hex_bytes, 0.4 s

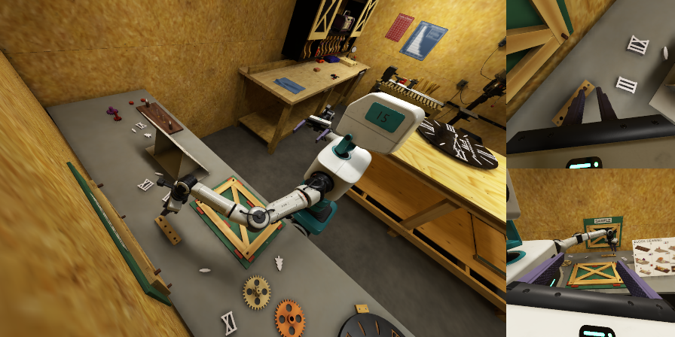R 410 543 775, -65 16 -75, -71 21 67, 128. L -246 837 407, -44 90 -2, -6 -1 100, 29. Base. Camera 930, 16 74 66, 98 -21 0

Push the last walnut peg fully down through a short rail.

80080080080080080000085773D9948417F9798C69800800800
